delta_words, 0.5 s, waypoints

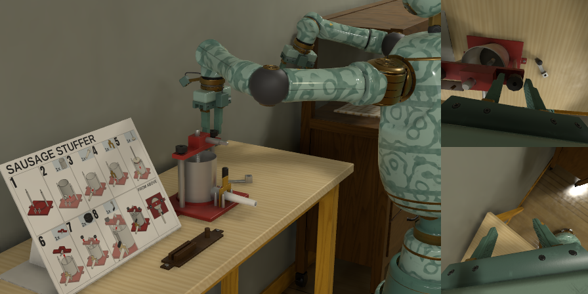R 240 520 2320, -30 94 15, 93 25 29, 71. L -22 544 1800, -1 100 0, 62 1 78, 40. Base. Camera 727, 0 31 95, 100 0 0

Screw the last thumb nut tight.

R right 0 L away 1 tipaway 1 ccw 67 B500500500
